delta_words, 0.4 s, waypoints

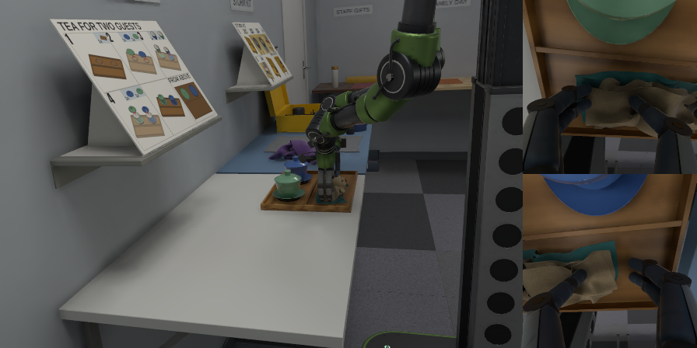R 212 483 1493, -1 100 -3, 25 4 97, 58, tips 0 -42 145, 12 33 146, -12 35 147. L 170 484 1333, 0 100 2, 25 -2 97, 51, tips 0 35 145, 12 -33 146, -12 -33 145. Base. Camera 511, -2 29 96, 100 7 0

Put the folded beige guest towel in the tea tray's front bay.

R right 4 down 3 away 14 tipaway 0 close 19t500507501i500495501m500494500 L left 4 down 3 near 18 tipaway 0 close 27t500484498i500512499m500513499
